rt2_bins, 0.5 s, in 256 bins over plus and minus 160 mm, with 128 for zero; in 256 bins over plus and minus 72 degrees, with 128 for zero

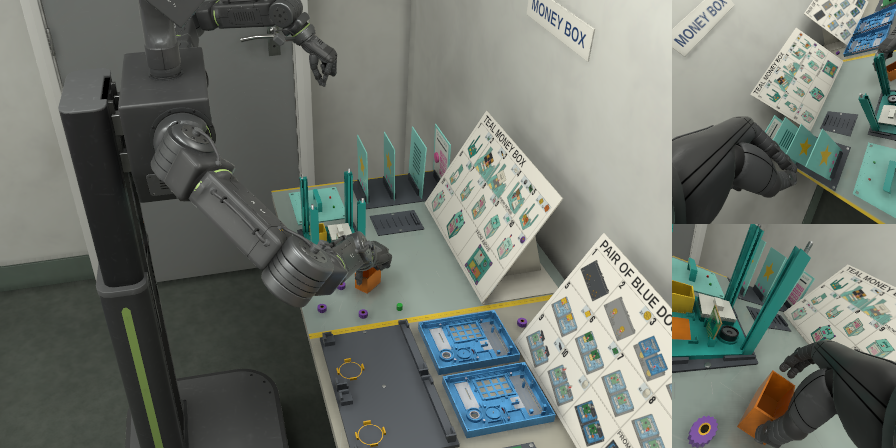R 443 -116 41, 2 24 -97, 75 64 18, 63, tips 12 1 105, 20 77 105, 5 77 105, -8 34 55, -18 33 50. L 426 327 318, 1 0 -100, -88 48 0, 0, tips 11 -33 104, 16 -40 105, 5 -37 59, -8 -34 52, -18 -33 47. Base. Camera 130 -1380 1092, 15 80 -58, 98 -20 -2

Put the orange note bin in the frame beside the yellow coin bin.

0 128 128 128 128 128 128 86 128 132 128 128 124 128 128 124 128 128 128 128 128 128 128 128 128 128 128 128 128 255 128 128 128 128 128 128 128 128 128 128 128 128 128 128 128 128 128 128
